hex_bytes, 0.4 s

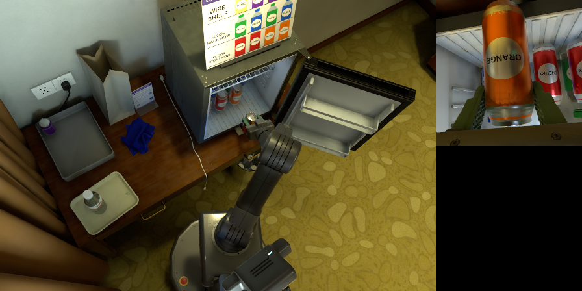R 264 1419 719, -29 53 80, -94 0 -34, 52. Base. Camera 2343, 8 92 38, 100 -9 0

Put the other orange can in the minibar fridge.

76363784F82780481C949800800800
